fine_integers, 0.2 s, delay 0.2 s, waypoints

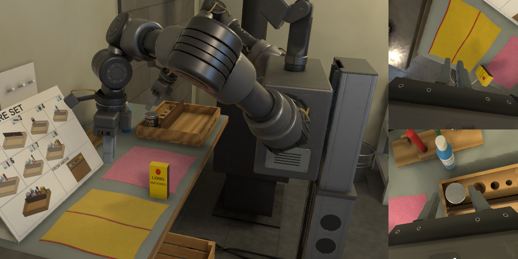R 557 -192 132, 48 -3 -88, -6 -100 0, 62. L 461 411 224, 8 2 -100, 18 -98 0, 14. Base. Camera 111 1134 638, 19 -90 -40, -98 -22 3
55671,-19162,13162,30305,-896,7762,6246,46069,41091,22357,-31145,-2773,-1300,1447,0,0,0

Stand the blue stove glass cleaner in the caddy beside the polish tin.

64500,-19259,14362,30546,-1013,6764,6246,46186,41010,22295,-31139,-2772,-1287,1447,2,0,1
